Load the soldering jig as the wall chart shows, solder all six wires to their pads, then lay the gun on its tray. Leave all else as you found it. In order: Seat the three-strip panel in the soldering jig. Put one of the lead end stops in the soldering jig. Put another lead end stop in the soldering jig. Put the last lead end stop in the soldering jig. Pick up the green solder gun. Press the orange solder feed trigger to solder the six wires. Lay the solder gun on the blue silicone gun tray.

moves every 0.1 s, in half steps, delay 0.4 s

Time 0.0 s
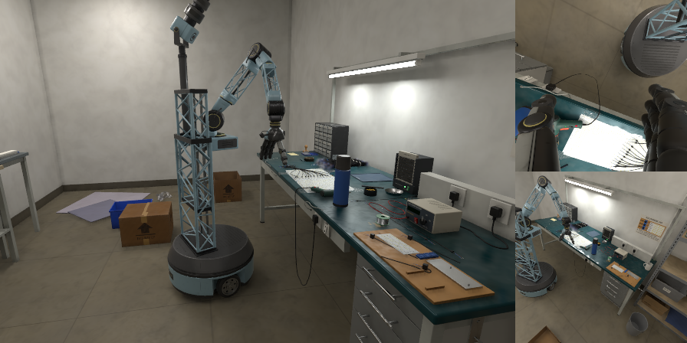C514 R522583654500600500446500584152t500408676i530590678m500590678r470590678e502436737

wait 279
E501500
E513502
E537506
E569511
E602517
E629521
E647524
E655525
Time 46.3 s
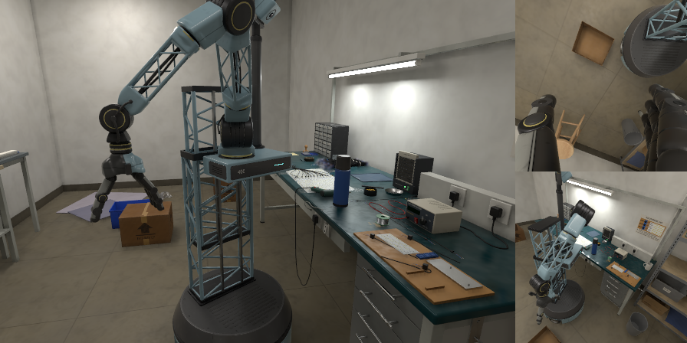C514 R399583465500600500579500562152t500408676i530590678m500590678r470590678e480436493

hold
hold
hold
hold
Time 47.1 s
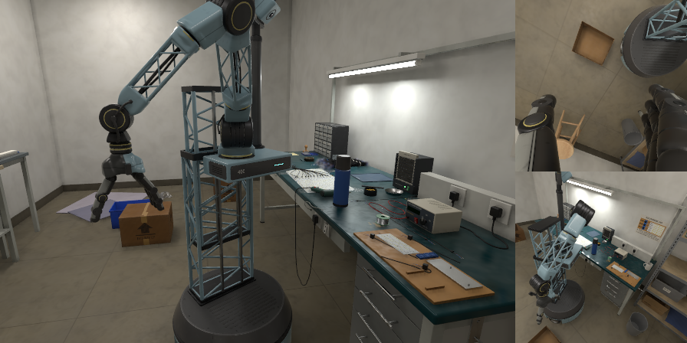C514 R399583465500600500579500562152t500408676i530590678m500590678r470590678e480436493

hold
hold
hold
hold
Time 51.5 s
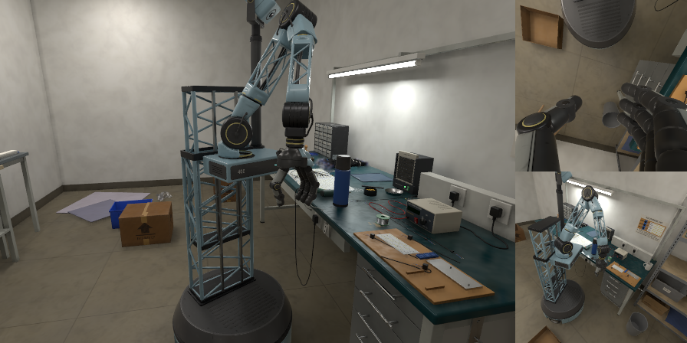C514 R535583487498600499591502541065t500454676i530543678m500543678r470543678e542429567

R623504520502508499500e547540538
R625506520500506500500
R625508520499506498500
R623514520499506498500
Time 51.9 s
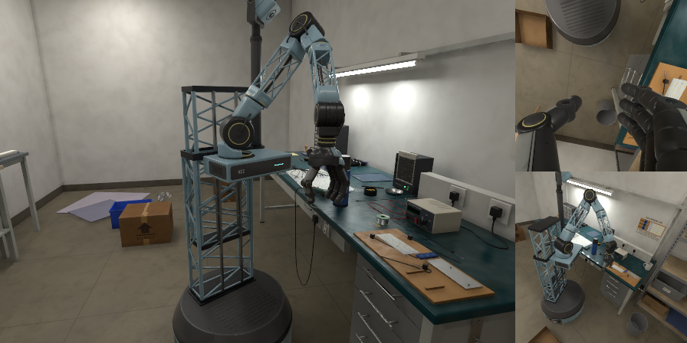C514 R562583492498600498593503536065t500454676i530543678m500543678r470543678e552437579

R620518519501506498500
R620526519501506498500
R618534519
R613546517499504498500e549560502
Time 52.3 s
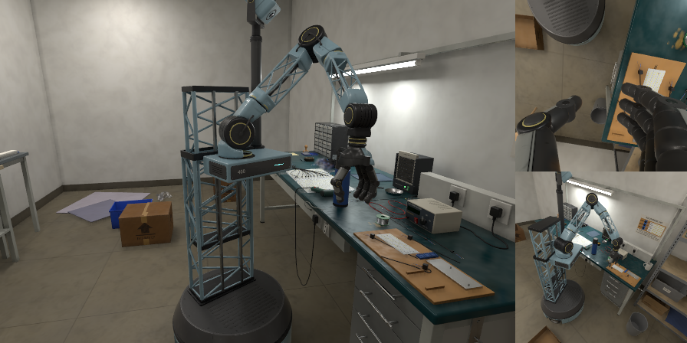C514 R588585496497600498595504531065t500454676i530543678m500543678r470543678e563448588

R605556515499506498500
R582562511
R559564508501502496500
R537556504501502496500
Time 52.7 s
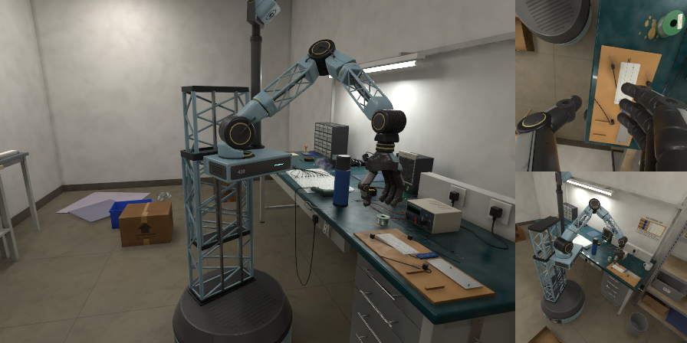C514 R613592500496600498596504528065t500454676i530543678m500543678r470543678e574462591

R521546500
R510540499
R508538498499502498500
R506536498
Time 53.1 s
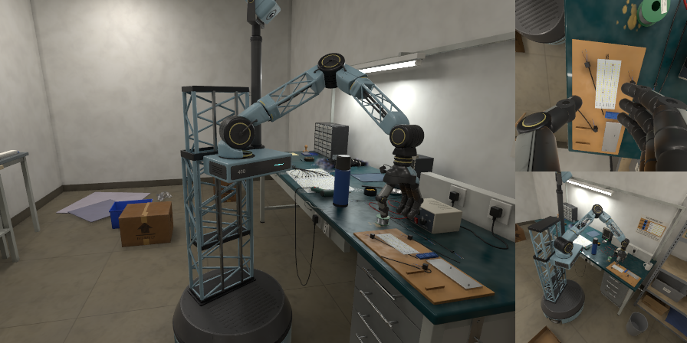C514 R627605503497600498597504525065t500454676i530543678m500543678r470543678e583474590

R504530501
R502516499
hold
hold
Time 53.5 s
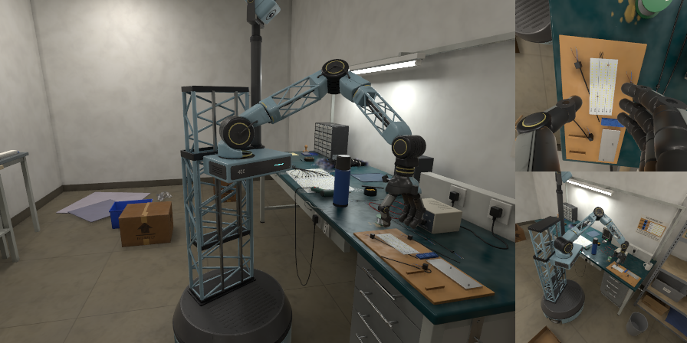C514 R630613503497600498597503524065t500454676i530543678m500543678r470543678e586479589

hold
hold
hold
hold
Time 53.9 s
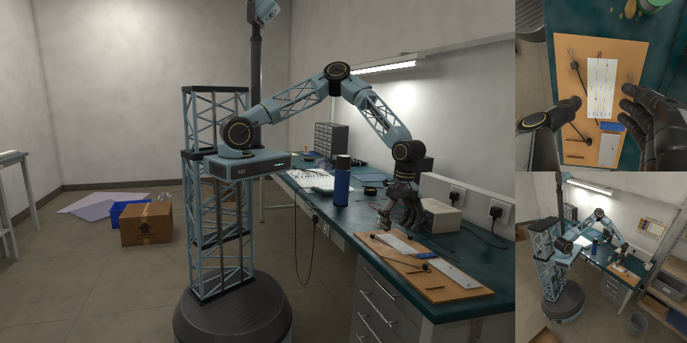C514 R630615503497600498597503524065t500454676i530543678m500543678r470543678e587481589

hold
hold
hold
hold
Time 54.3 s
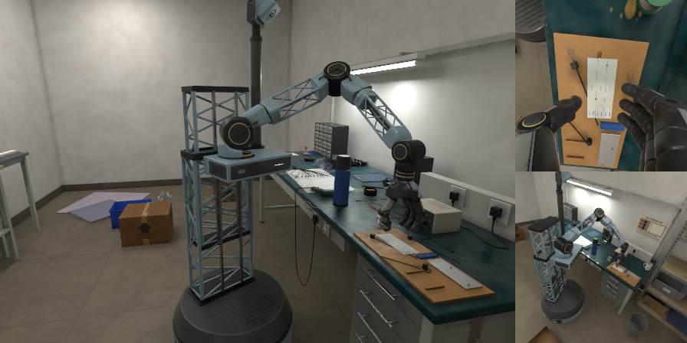C514 R630615503498600498597503524065t500454676i530543678m500543678r470543678e587481589

hold
hold
hold
hold
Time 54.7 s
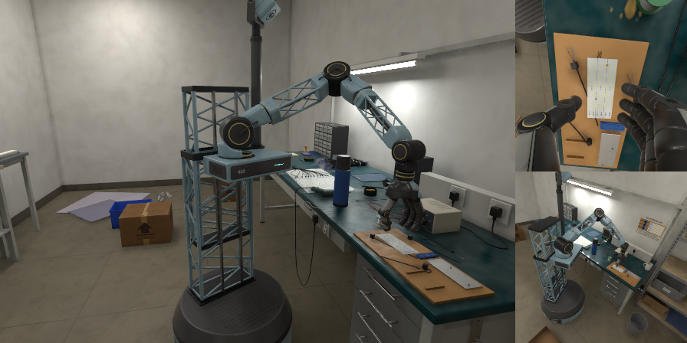C514 R630615503498600498597503524065t500454676i530543678m500543678r470543678e587481589

hold
hold
hold
hold
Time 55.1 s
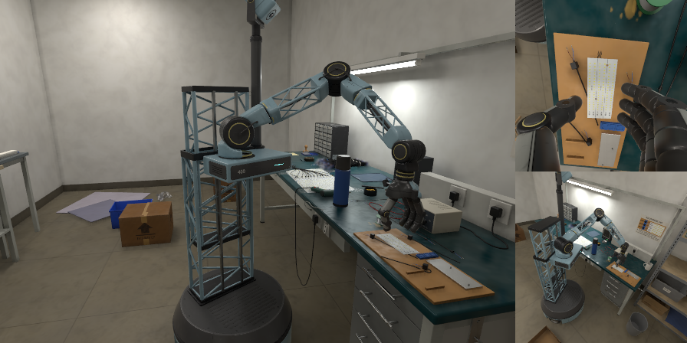C514 R630615503498600498597503524065t500454676i530543678m500543678r470543678e587481589

hold
hold
hold
hold
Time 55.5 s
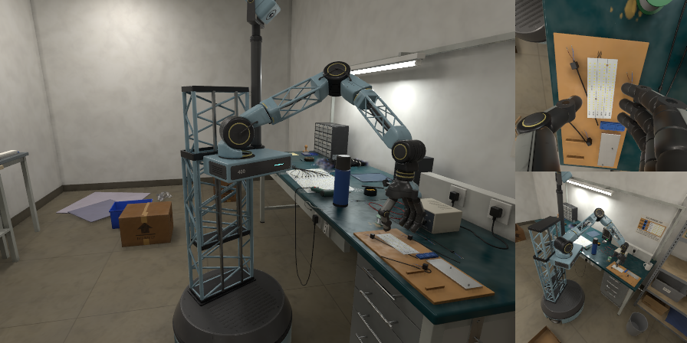C514 R630615503498600498597503524065t500454676i530543678m500543678r470543678e587481589

hold
hold
hold
hold
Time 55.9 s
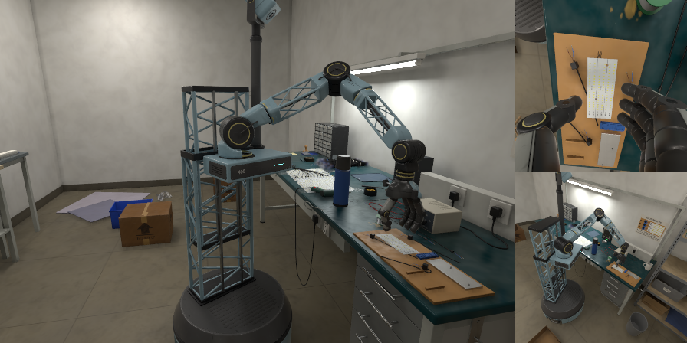C514 R630615503498600498597503524065t500454676i530543678m500543678r470543678e587481589

hold
hold
hold
hold
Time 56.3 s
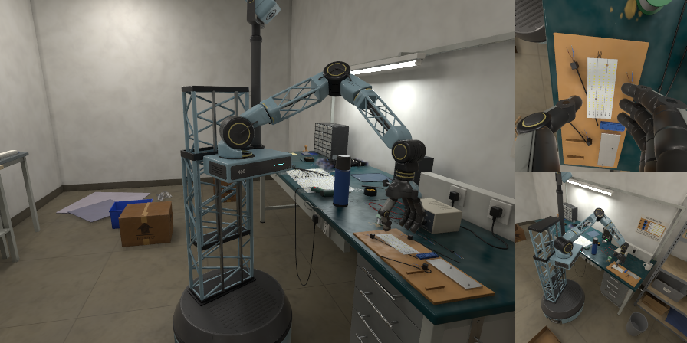C514 R630615503498600498597503524065t500454676i530543678m500543678r470543678e587481589

hold
hold
hold
hold
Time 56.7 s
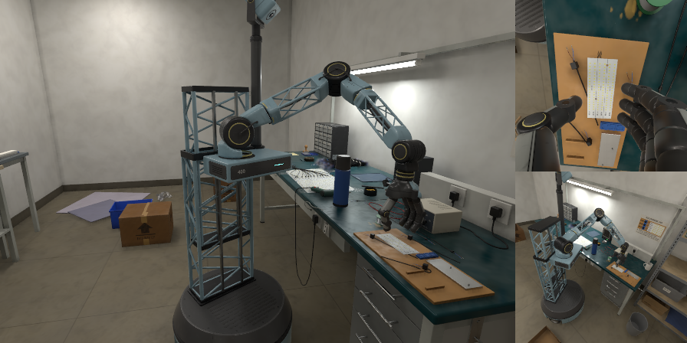C514 R630615503498600498597503524065t500454676i530543678m500543678r470543678e587481589

hold
hold
hold
hold
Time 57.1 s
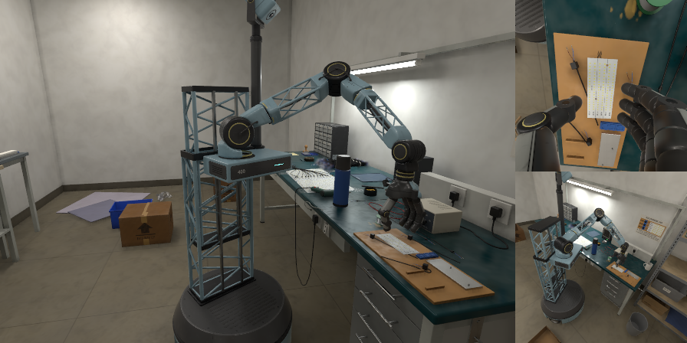C514 R630615503498600498597503524065t500454676i530543678m500543678r470543678e587481589

hold
hold
hold
hold
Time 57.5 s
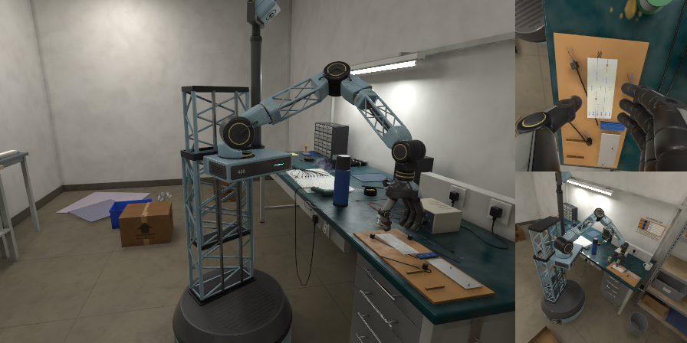C514 R630615503498600498597503524065t500454676i530543678m500543678r470543678e587481589

hold
hold
hold
hold
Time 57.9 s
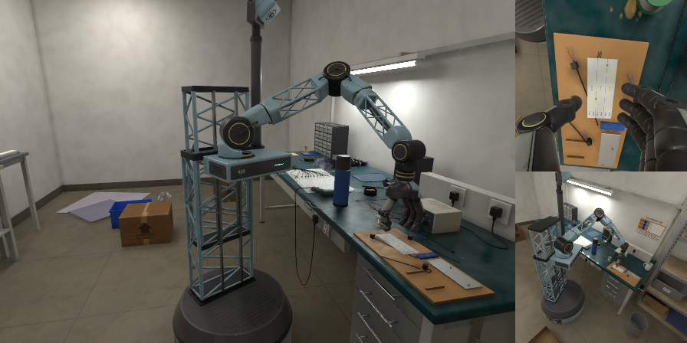C514 R630615503498600498597503524065t500454676i530543678m500543678r470543678e587481589

hold
hold
hold
hold
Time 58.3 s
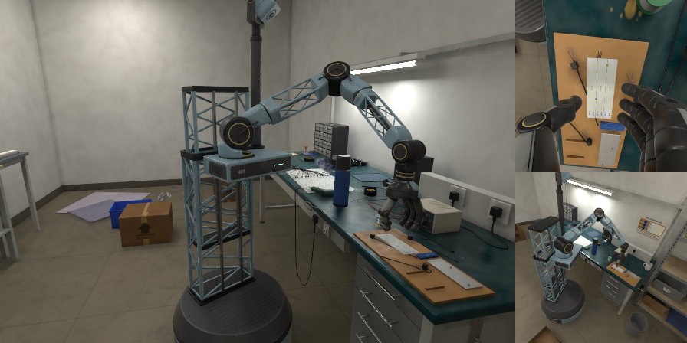C514 R630615503498600498597503524065t500454676i530543678m500543678r470543678e587481589

hold
hold
hold
hold
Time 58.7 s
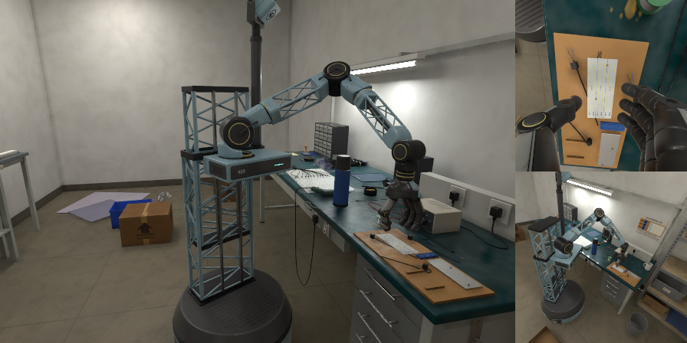C514 R630615503498600498597503524065t500454676i530543678m500543678r470543678e587481589

hold
hold
hold
hold
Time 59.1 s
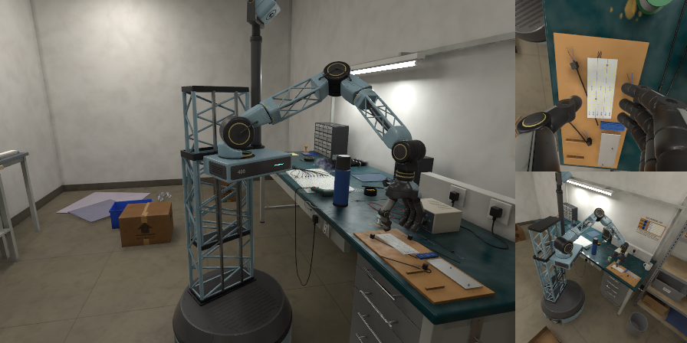C514 R630615503498600498597503524065t500454676i530543678m500543678r470543678e587481589

hold
hold
hold
hold
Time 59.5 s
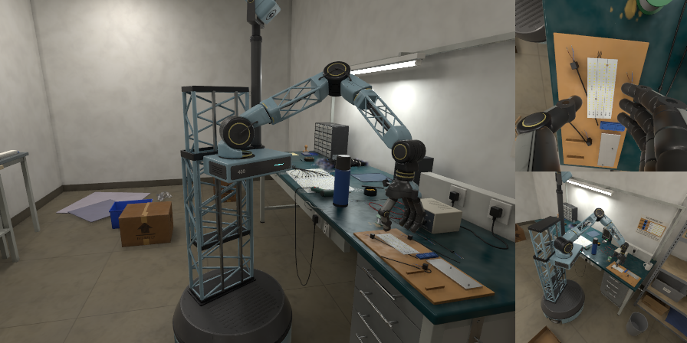C514 R630615503498600498597503524065t500454676i530543678m500543678r470543678e587481589

hold
hold
hold
hold
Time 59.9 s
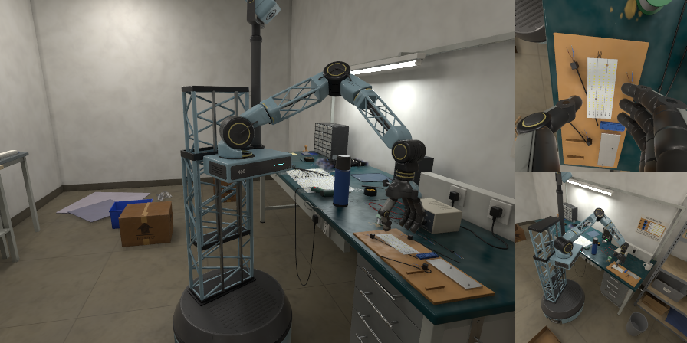C514 R630615503498600498597503524065t500454676i530543678m500543678r470543678e587481589

hold
hold
hold
hold
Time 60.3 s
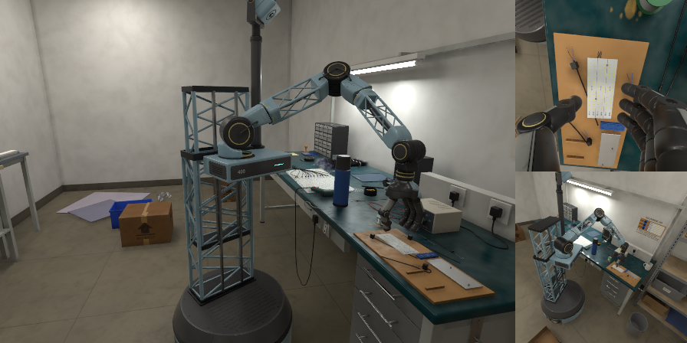C514 R630615503498600498597503524065t500454676i530543678m500543678r470543678e587481589

hold
hold
hold
hold
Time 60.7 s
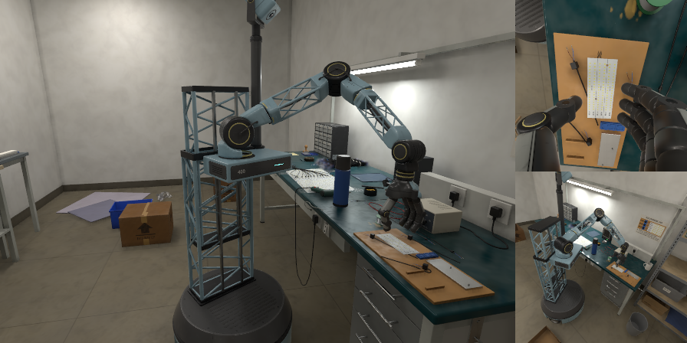C514 R630615503498600498597503524065t500454676i530543678m500543678r470543678e587481589

hold
hold
hold
hold
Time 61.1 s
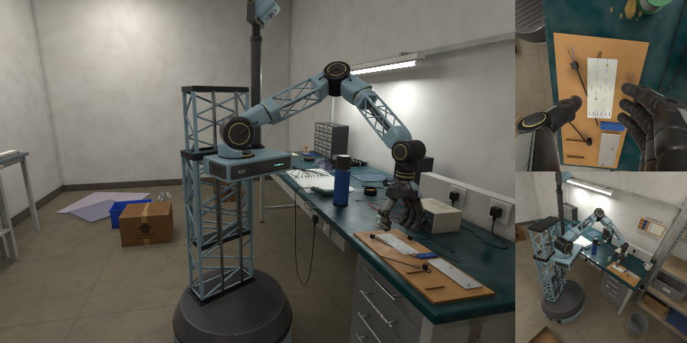C514 R630615503498600498597503524065t500454676i530543678m500543678r470543678e587481589

hold
hold
hold
hold
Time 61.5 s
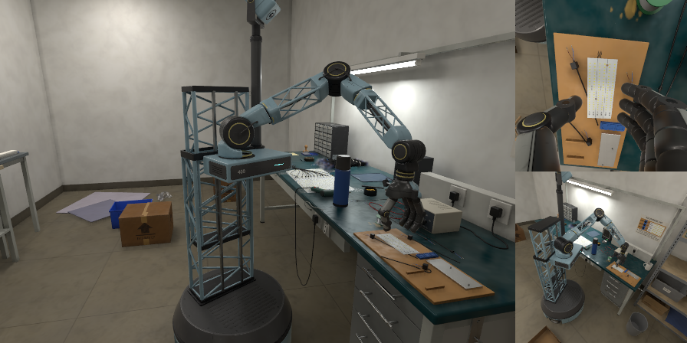C514 R630615503498600498597503524065t500454676i530543678m500543678r470543678e587481589

hold
hold
hold
hold
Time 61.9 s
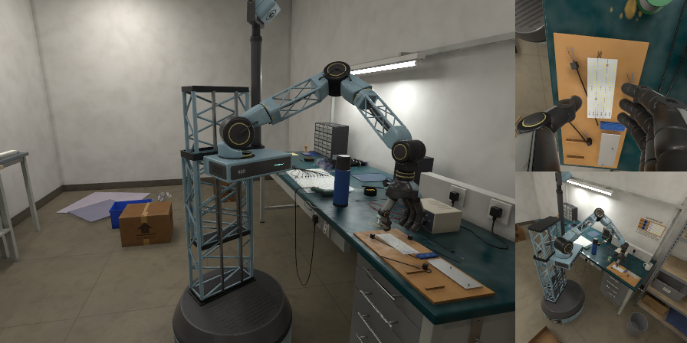C514 R630615503498600498597503524065t500454676i530543678m500543678r470543678e587481589

hold
hold
hold
hold
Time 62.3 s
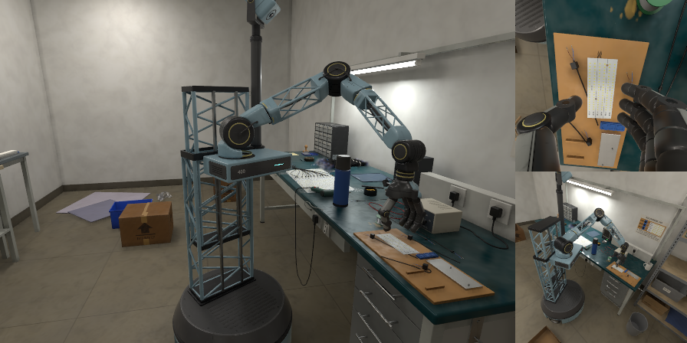C514 R630615503498600498597503524065t500454676i530543678m500543678r470543678e587481589

hold
hold
hold
hold
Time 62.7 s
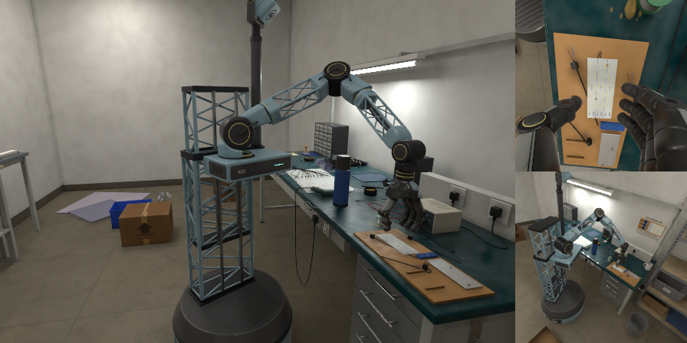C514 R630615503498600498597503524065t500454676i530543678m500543678r470543678e587481589

hold
hold
hold
hold
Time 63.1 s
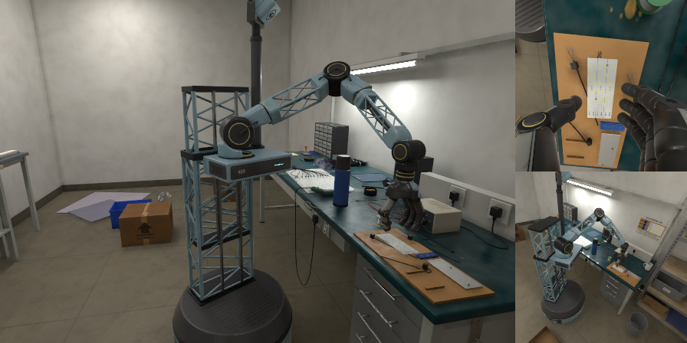C514 R630615503498600498597503524065t500454676i530543678m500543678r470543678e587481589

hold
hold
hold
hold
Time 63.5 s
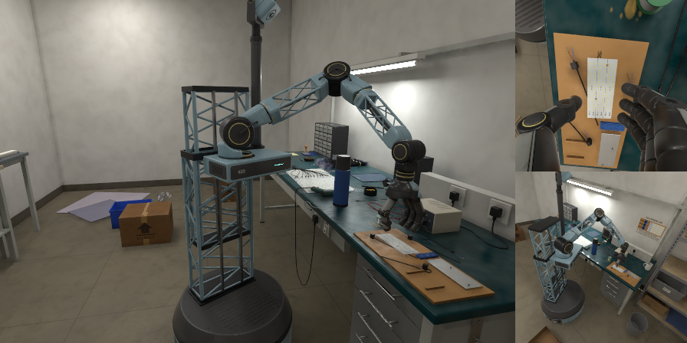C514 R630615503498600498597503524065t500454676i530543678m500543678r470543678e587481589

hold
hold
hold
hold
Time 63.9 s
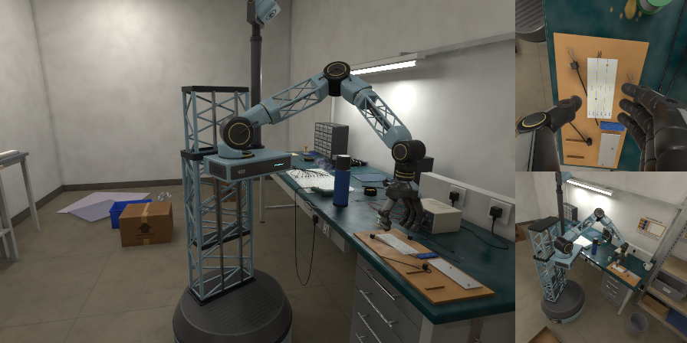C514 R630615503498600498597503524065t500454676i530543678m500543678r470543678e587481589

hold
hold
hold
hold
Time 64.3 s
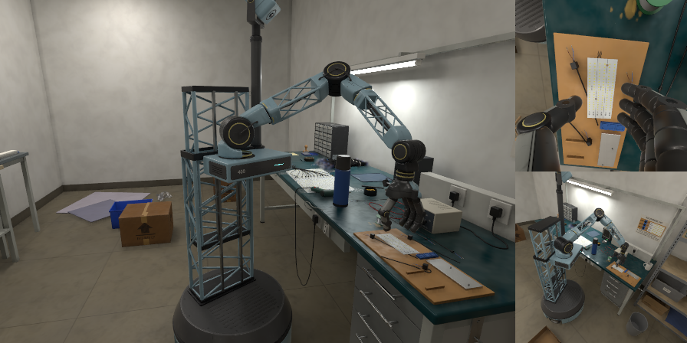C514 R630615503498600498597503524065t500454676i530543678m500543678r470543678e587481589

hold
hold
hold
hold
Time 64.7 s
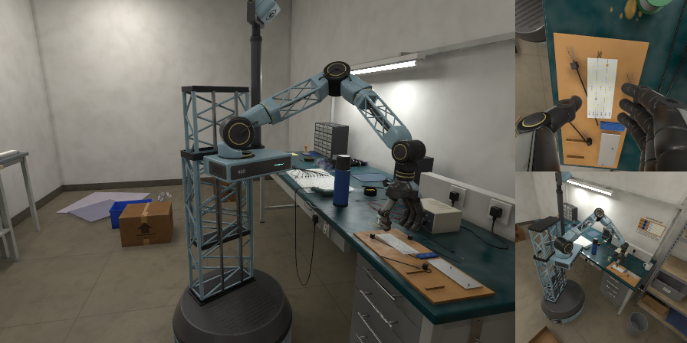C514 R630615503498600498597503524065t500454676i530543678m500543678r470543678e587481589

hold
hold
hold
hold
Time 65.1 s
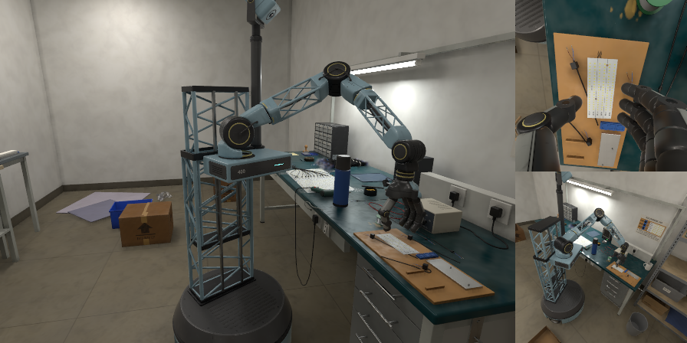C514 R630615503498600498597503524065t500454676i530543678m500543678r470543678e587481589

hold
hold
hold
hold
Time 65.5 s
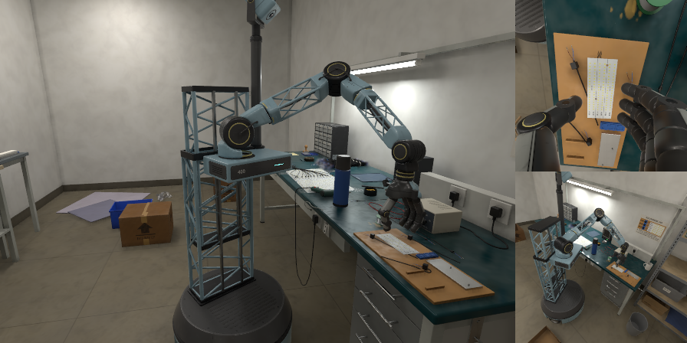C514 R630615503498600498597503524065t500454676i530543678m500543678r470543678e587481589

hold
hold
hold
hold
